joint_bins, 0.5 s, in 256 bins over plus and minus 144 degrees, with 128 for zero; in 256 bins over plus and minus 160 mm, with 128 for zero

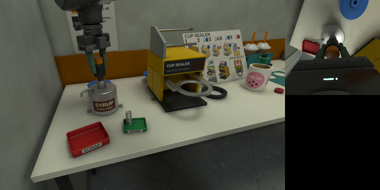R joints -7 66 31 0 83 0, 788 23 188, 0 0 -100, 12 -99 0, 44. Torso joints 486. Camera 306 355 372, 55 -68 -48, -78 -62 -2

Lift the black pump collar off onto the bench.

128 122 131 128 131 128 80 128
